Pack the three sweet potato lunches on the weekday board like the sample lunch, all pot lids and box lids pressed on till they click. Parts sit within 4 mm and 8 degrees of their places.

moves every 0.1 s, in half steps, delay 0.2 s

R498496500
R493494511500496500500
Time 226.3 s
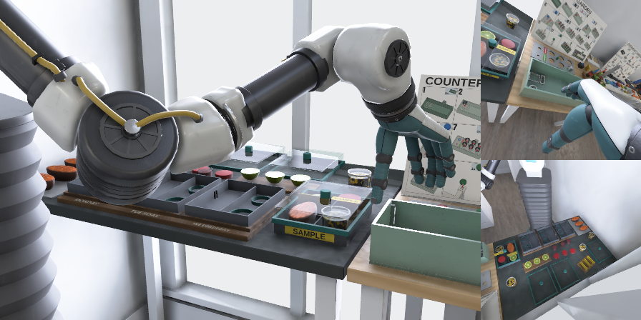C518 R554570428500600500577500564096t515488623i521606624m504606625r487607622l472604602e465540380

R484492527500488500500
R471488550500480500500
R462484569500472500500
R457482581500466500500
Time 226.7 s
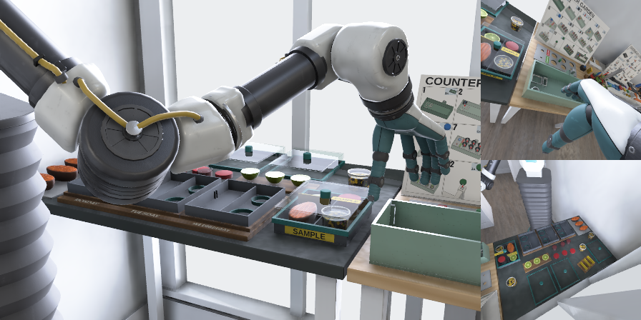C518 R553570430500600500575500566096t515488623i521606624m504606625r487607622l472604602e465541381

R454482589500462500500
R452480593500460500500
R448480596500460500500
R448480594500460500500
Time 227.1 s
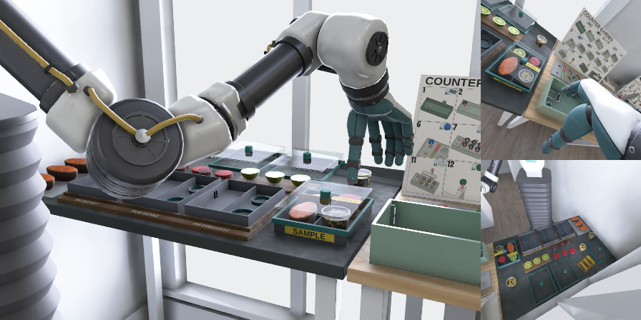C518 R544567446500600500557500582096t515488623i521606624m504606625r487607622l472604602e465544390

R450480592500460500500
R450478592500460500500
R450480592500460500500
R450480594502460500500
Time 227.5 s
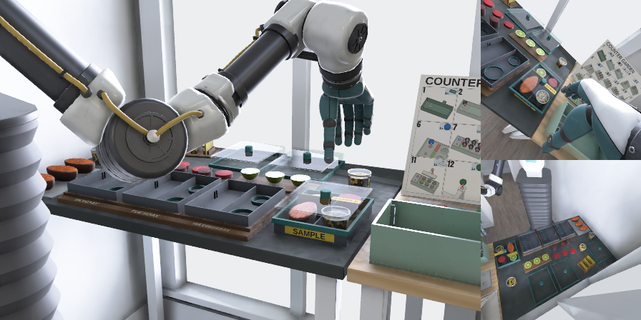C518 R535564464500600499533501594096t515488623i521606624m504606625r487607622l472604602e464545405

R450480596502460500500
R450480594500460500500
R450480594500460500500
R450480592500460500500
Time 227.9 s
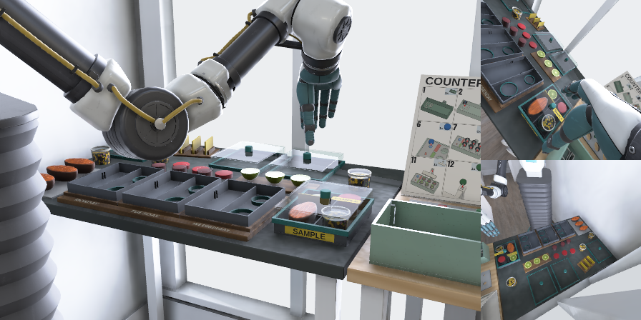C518 R526561482500600500507500600096t515488623i521606624m504606625r487607622l472604602e463543422

R450480592500460500500
R450480590500462500500
R452480589500464500500
R457482577500468500500
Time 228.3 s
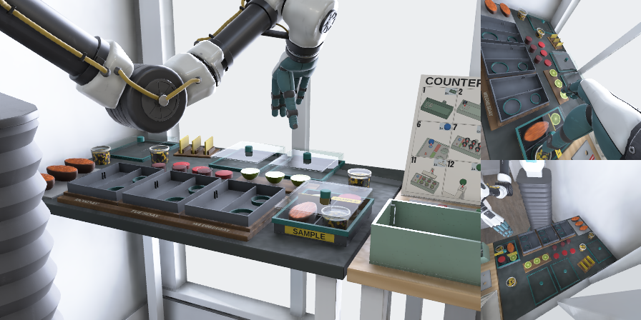C518 R517558500500600500480500598096t515488623i521606624m504606625r487607622l472604602e461537438

R464484565500472500500
R475488542502482500500
R487492521
R494496504500498500500
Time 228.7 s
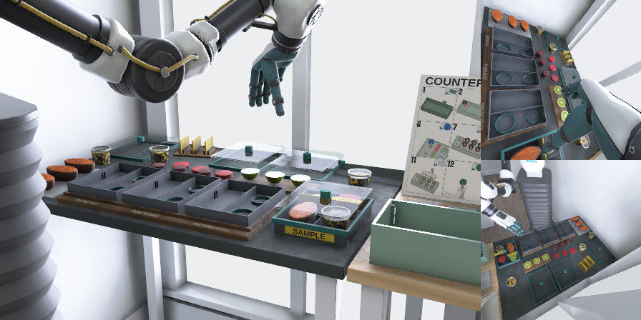C518 R509555514500600499460500592096t515488623i521606624m504606625r487607622l472604602e459528451

R498496498
hold
hold
Ri499500500m500491500r500498500
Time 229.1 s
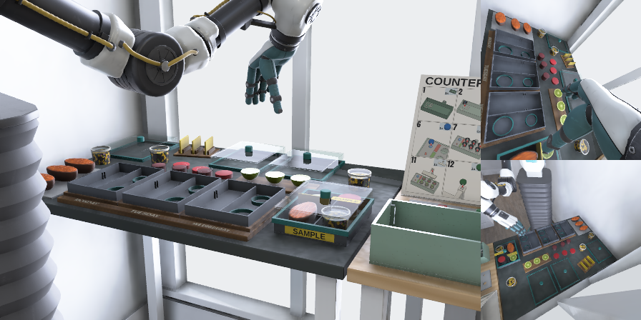C518 R509555515500600500458500591096t515488623i521606624m504606625r487607622l472604602e459526452

Ri497500500m500470494r500475500l501490505
Ri495500500m501448474r501445484l504460505
Rm502451454r502443458l507439483
Ri497500500m502473459r502465448l506451456
Rr501489468l503479458
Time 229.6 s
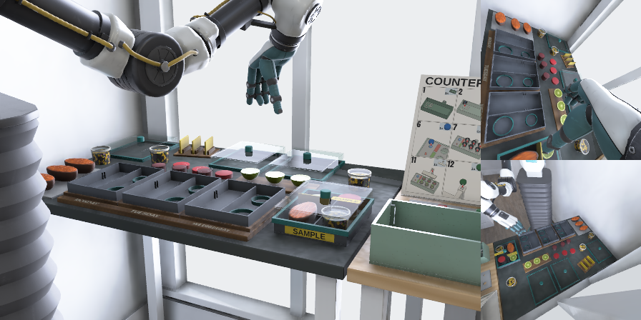C518 R509555515500600500458500591085t515488623i518605624m504571616r488575619l473587609e459526452

Rm500499493l500497478
Rr501500498l500501492
Rr501500498 B500500501
Rr500500498l500501497 B501500507
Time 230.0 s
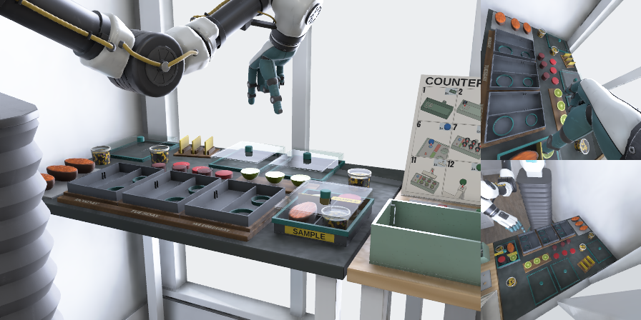C518 R509555515500600500458500591072t515488623i515605624m506544575r490539570l479538564e459526452

Rr500500497 B502499518
Rr500500498 B503498531
B505498543
Rr500501499 B506498553
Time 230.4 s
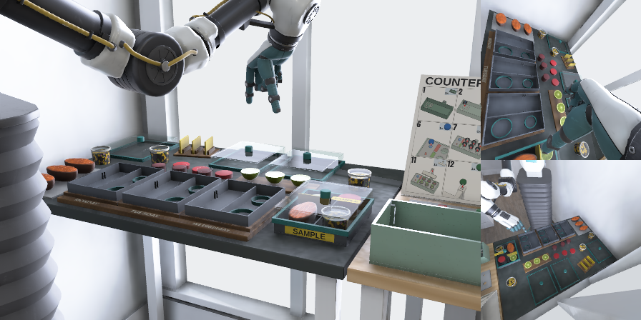C518 R507555518500600500456500590072t515488623i515605624m506544575r490540568l478539560e459526454

B507498563
B508497571
R496496500 B509497577
B509497580
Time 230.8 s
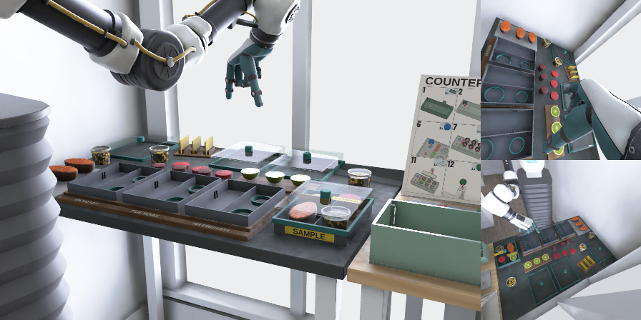C518 R496555537500600500444500583072t515488623i515605624m506544575r490540566l478539559e457526467

B509497582
B509496581
B509497579
B508497573
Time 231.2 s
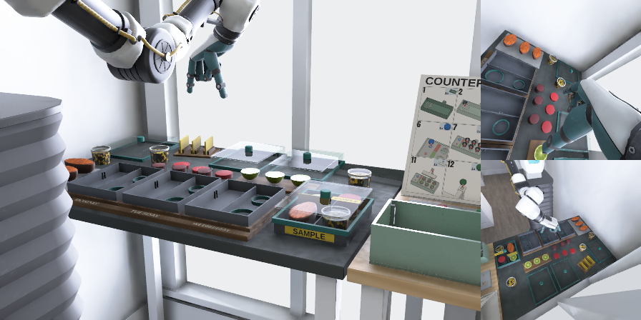C518 R474555563500600499427500568072t515488623i515605624m506544575r490540566l478539559e452526486

R498496498502500500500 B507497568
R496496498 B506497559
R498496496 B506498549
B505499538
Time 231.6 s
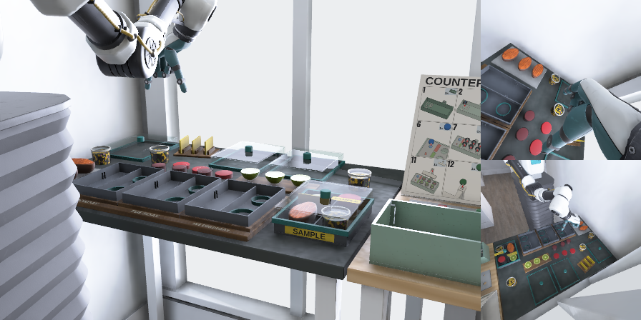C518 R450555581500600499415500553072t515488623i515605624m506544575r490541566l478539559e442526502

B503499526
B501499513
hold
hold
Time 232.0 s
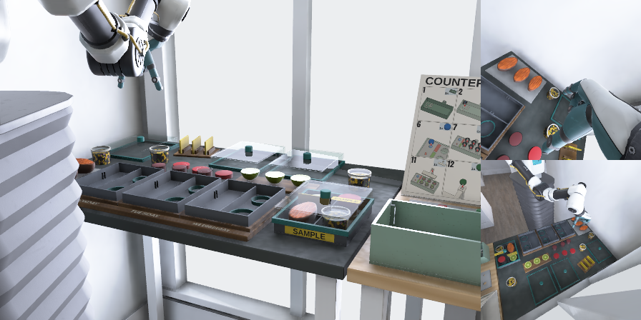C518 R431555591500600500408500540072t515488623i515605624m506544575r490541566l478539559e436526510

hold
hold
R514504493500506500500t500502500i500496501
R533510484500514500500t500512501i500484501
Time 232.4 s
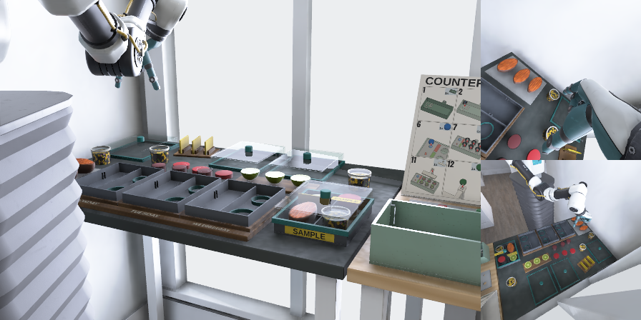C518 R430555590500600500408500540072t515488623i515605624m506544575r490541566l478539559e435526510

R556520474500524500500t500514501i500484501
R570524467500530500500t500514501i500488500
R586532462500538500500t500511500i500494500
R596534460500542500500t500506500i500496500
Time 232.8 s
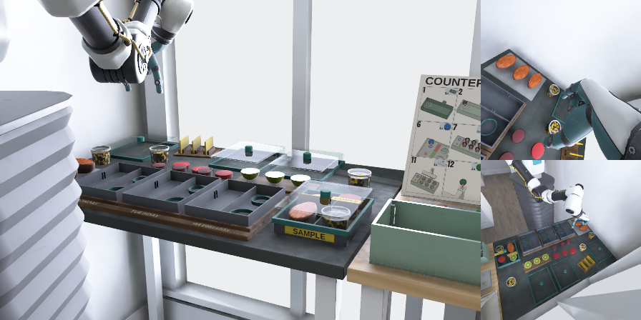C518 R436557589500600500412500547054t515498624i515590625m506544575r490541566l478539559e439531507

R599536457500542500500t500501500
R599536457500542500500t500509500i500490500m500500498r500500499l501500499
R599536457500542500500t500501500i500499500m500500499r500500501l501500500
R599536457500542500500t500501500i500502500r500500501
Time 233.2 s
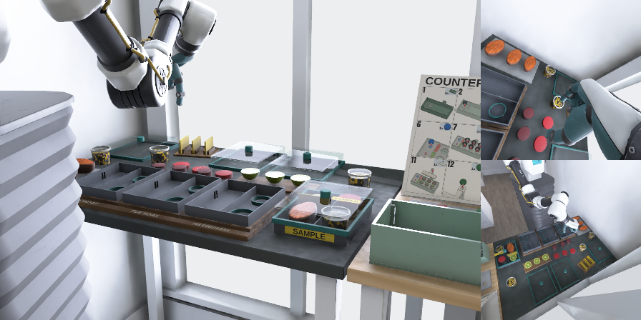C518 R454564581500600500427500568041t515508624i515584625m506544575r490541566l478539559e449541496

R599536457500542500500t500498500m500500501
R599536457500542498500
R599536457500544498500
R600534459500542500500
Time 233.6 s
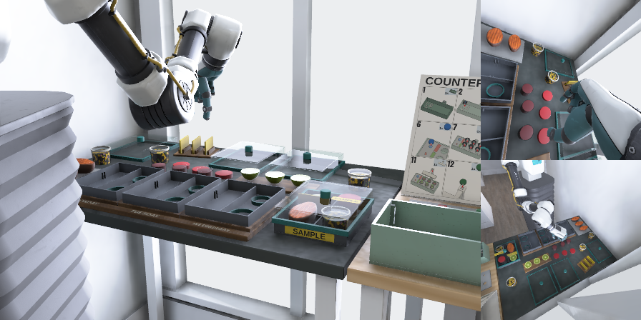C518 R474572573499600500449499586038t515510625i515583625m506544574r490540566l479539559e462547483

R600536459500542500500
R600536459500542500500
R597536457500542498500
R599534457500544498500
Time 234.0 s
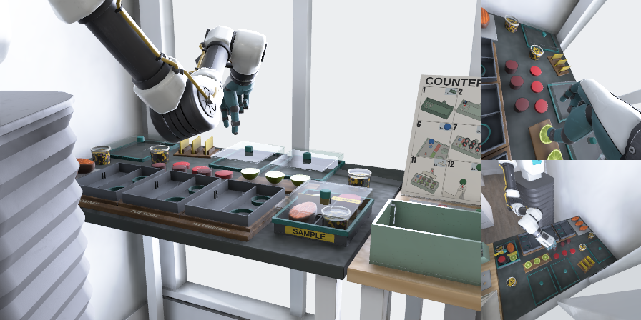C518 R493579566499600500475500597038t515510625i515583625m506544574r490540566l479539559e473549471

R599536457500544498500
R599536457500542500500
R592532460500538500500
R580528465500534498500
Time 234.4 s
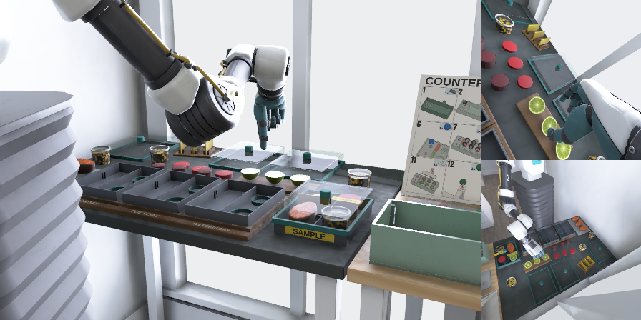C518 R513587558499600500503500600038t515510625i515583625m506544574r490540566l479539559e480547462

R562520474502528498500
R547516479500522498500
R525506488
hold
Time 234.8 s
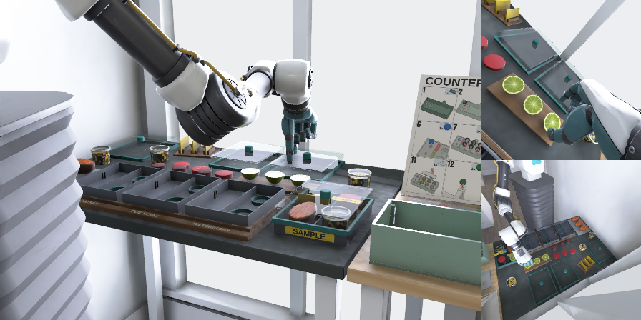C518 R529593551499600500526500596038t515510625i515583625m506544574r490540566l479539559e485545458

hold
hold
hold
hold
R496494498
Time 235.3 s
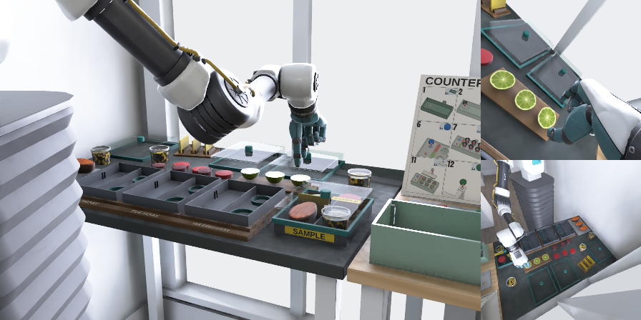C518 R533594550500600500531500595038t515510625i515583625m506544574r490540566l479539559e485545458

R494492498
hold
hold
hold
R498510498
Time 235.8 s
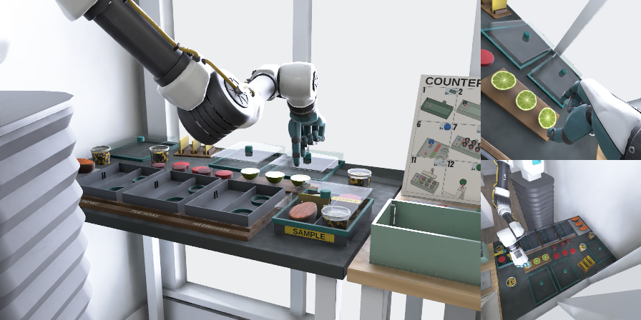C518 R532594550500600500531500595038t515510625i515583625m506544574r490540566l479539559e485545457

R500524498
R498540498
R500544498
R498542498
R498534498
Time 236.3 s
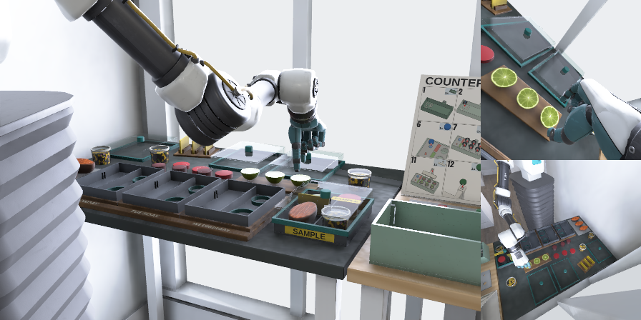C518 R532598550500600500531500595038t515510625i515583625m506544574r490540566l479539559e484546459

R498524500
R498518500
hold
R498502498
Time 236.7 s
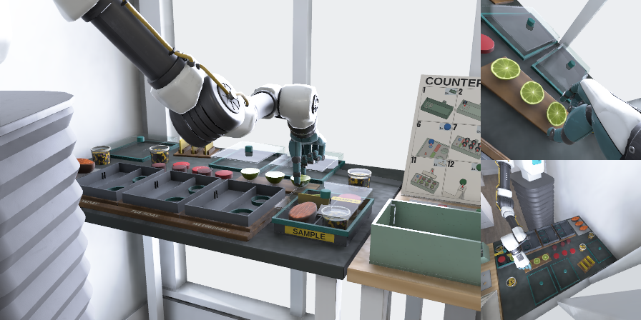C518 R532606550500600500531500595038t515510625i515583625m506544574r490540566l479539559e481547461

hold
hold
hold
Rt500505500i500495500
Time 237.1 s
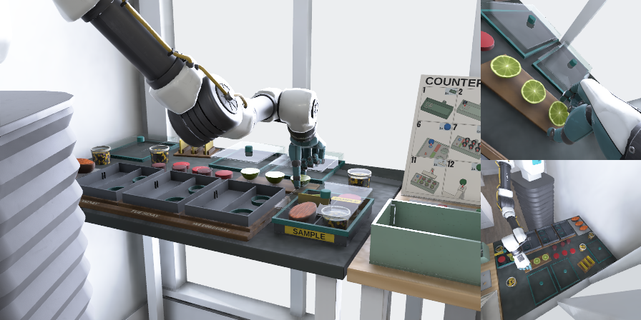C518 R532608550500600500531500595038t515510625i515583625m506544574r490540566l479539559e481547462

hold
Rt500505500i500495500
Rt500504500i500496500
Rt500502500r500500499
Rt500505499i500494499m501500497r500500497l500500498
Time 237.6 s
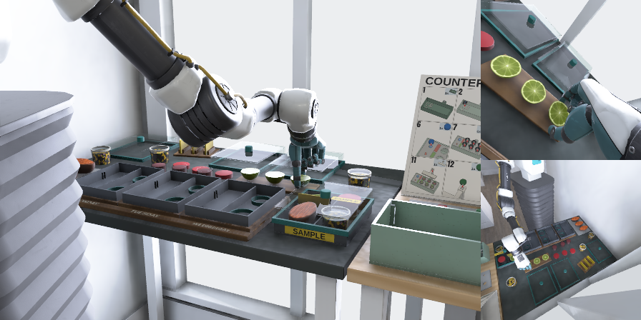C518 R532608550500600500531500595031t515515625i515579625m506544574r490540566l479539559e481547462

Rt500501500i500498500m501500500r499500500l499500500
Rt500505499i500494499m500500498r500500499l500500499
R498490498502504500500m500500497r500500497l500501498
R498480498502510500500t500506499r500500497
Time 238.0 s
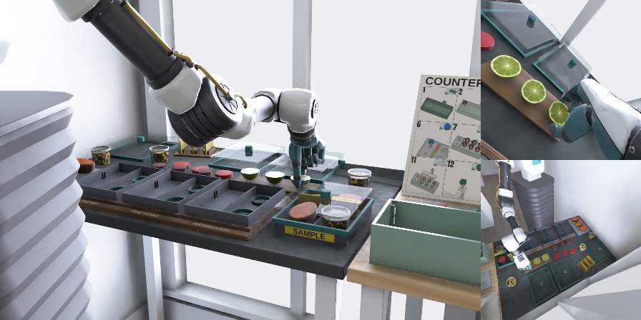C518 R532608550500600500531500595027t515517624i515575625m507544573r490540565l478539559e481547462

R496466498500518500500t500504500i501497500m500500497r500500497l500500498
R494452498500524500500t500502500r500501498
R482448493500532500500i500498500r500501499
R467452484500536500500m500500501r500500501
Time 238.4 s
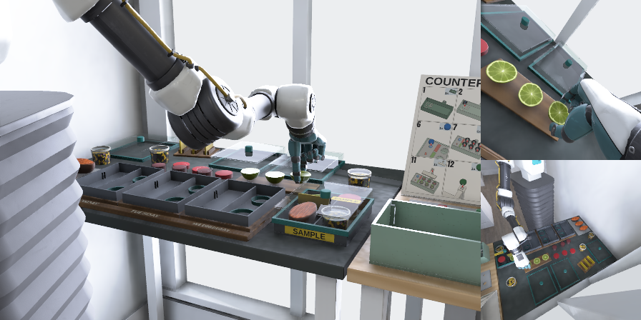C518 R532605550500600500537500593024t515519624i515574625m506544570r490540562l478540556e481548460

R450462477500538500500t500501500i500498500l501500501
R440474472500540500500m500500502r500500502
R436484472500540500500i500498500
R436490472498540500500i500499500m500500502l500500501
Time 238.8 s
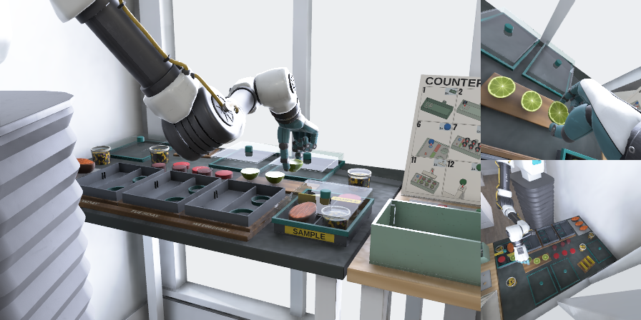C518 R526596547500600501559500581026t515519624i515574625m506544570r490541562l479540556e479551454

R436494472498540500500r500500501
R436498472498540500500
R434498472500540500500t500501500l500500501
R434498472500540500500
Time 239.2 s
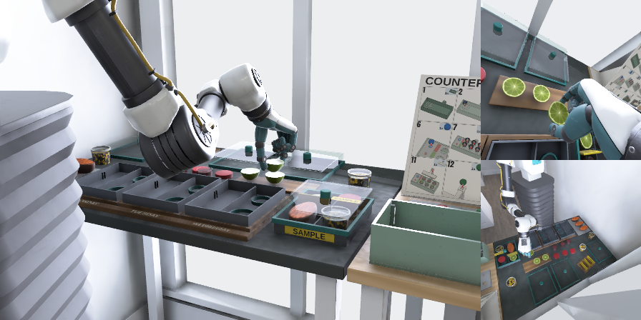C518 R514595541500600500579500562026t515518624i515575625m506544572r490541564l479540557e470557450

R434498472500540500500m500500501
R436498472498540502500
R440498474498536502500r500500501
R448498477498532500500
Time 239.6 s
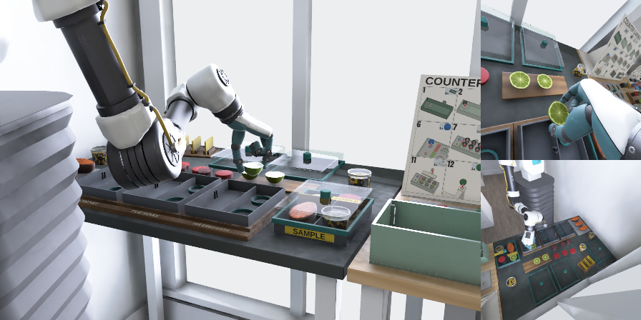C518 R502595536500600501592499539026t515518624i515575625m506544572r490541564l478540558e457563450

R463498484498522500500
hold
hold
hold
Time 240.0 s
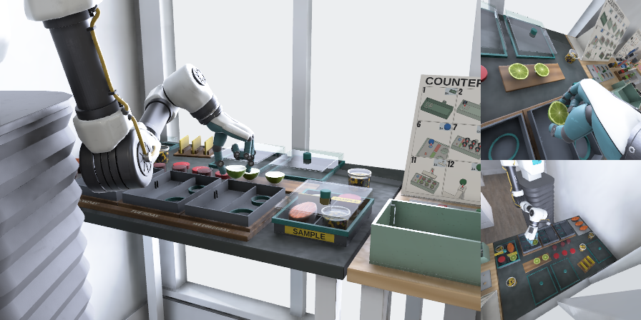C518 R494595532500600500598500521026t515518624i515575625m506544573r490541565l478540558e446565452

hold
hold
hold
R498498500
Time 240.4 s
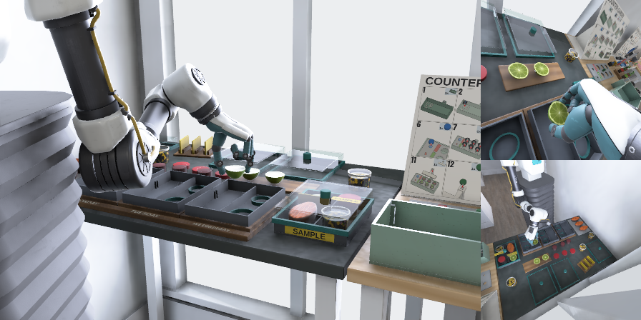C518 R493595532499600500598501520026t515518624i515575625m506544573r490541565l478540558e445565452

hold
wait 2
R498512500
R498528498
R496542498
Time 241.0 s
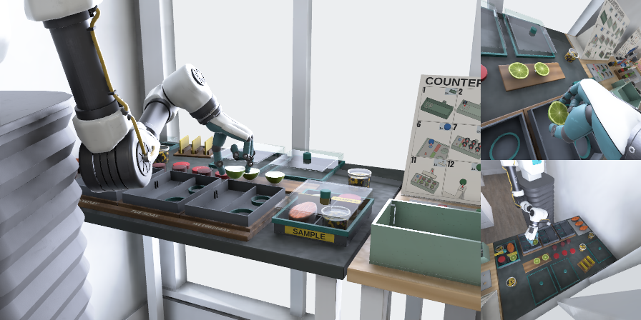C518 R493595532499600500598501520026t515518624i515575625m506544573r490541565l478540558e445565452

R498538498
R498532498
R498522498
R496512500
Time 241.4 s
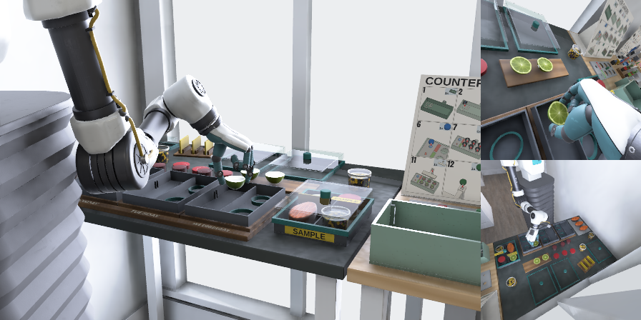C518 R493602532499600500598501520026t515518624i515575625m506544573r490541565l478540558e444566451

hold
hold
hold
Rt500501500i500499500
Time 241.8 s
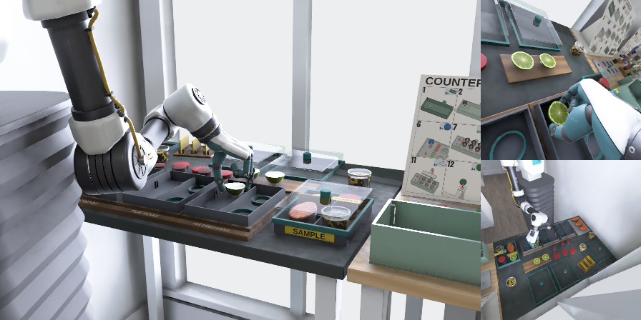C518 R493605532499600500598501520026t515518624i515575625m506544573r490541565l478540558e444566451

Rt500499500i500502500m500500501l500500501
Rt500496500i500505500r500499501
Rt500495500i500505500m500500501
Rm500500501
Ri500503500
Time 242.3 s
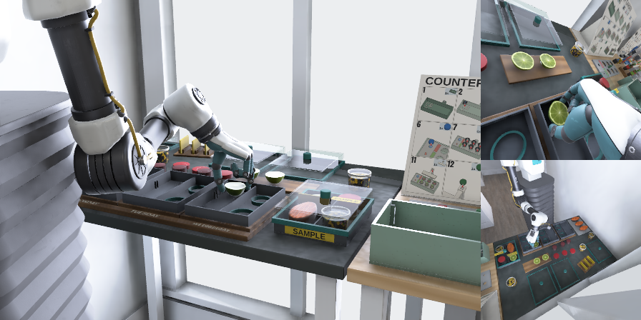C518 R493605532499600500598501520029t515516624i515577625m506544573r490541565l478540559e444566451

Ri500503500
Rt500497500i500504500
hold
Rt500496500
